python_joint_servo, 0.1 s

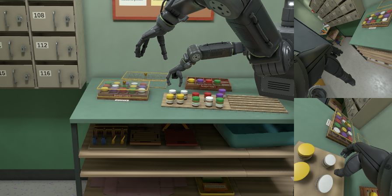R joints 65 54 -76 91 51 -54 43, 606 -276 85, 0 0 -100, 100 4 0, 47, tips 13 9 105, 20 69 106, 5 69 106, -8 33 55, -18 33 50. L joints -14 129 30 125 95 -55 59, 462 236 349, 0 0 -100, -100 0 0, 81, tips 13 10 103, 18 -89 104, 3 -90 105, -11 -90 102, -24 -88 86. Torso joints 739. Base. Camera -62 1192 581, 47 -82 -34, -87 -50 1
right.servo_j([1.136, 0.940, -1.324, 1.593, 0.891, -0.950, 0.750])
right.gripper.move(0.047)
right.move_thumb(0.013, 0.009, 0.105)
right.move_index(0.020, 0.069, 0.106)
right.move_middle(0.005, 0.069, 0.106)
right.move_ring(-0.008, 0.033, 0.055)
right.move_little(-0.018, 0.033, 0.050)
left.servo_j([-0.252, 2.249, 0.529, 2.175, 1.665, -0.956, 1.035])
left.gripper.move(0.081)
left.move_thumb(0.013, 0.010, 0.103)
left.move_index(0.018, -0.089, 0.104)
left.move_middle(0.003, -0.090, 0.105)
left.move_ring(-0.011, -0.090, 0.102)
left.move_little(-0.024, -0.088, 0.086)
torso.move(0.739)
base.move(0.000, 0.000, 0.000)

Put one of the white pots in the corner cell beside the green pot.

right.servo_j([1.134, 0.897, -1.330, 1.599, 0.872, -0.960, 0.759])
right.gripper.move(0.048)
right.move_middle(0.005, 0.068, 0.106)
